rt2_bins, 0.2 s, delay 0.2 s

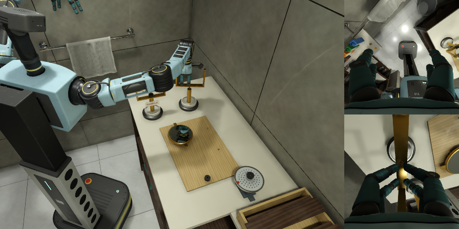R 523 -486 167, -1 0 -100, -96 -27 1, 7, tips 19 -12 129, 19 11 130, -19 12 130, -19 -11 130. L 492 147 514, 0 0 -100, 0 -100 0, 112, tips 19 66 131, 19 -66 131, -19 -66 131, -19 66 131. Base. Camera -524 -781 986, 67 24 -70, 33 -94 -1

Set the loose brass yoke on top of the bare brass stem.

0 129 129 126 128 128 128 255 128 128 128 128 128 128 128 128 128 128 128 128 128 128 128 128 128 128 0 128 128 128 128 128 128 128 128 128 128 128 128 128 128 128
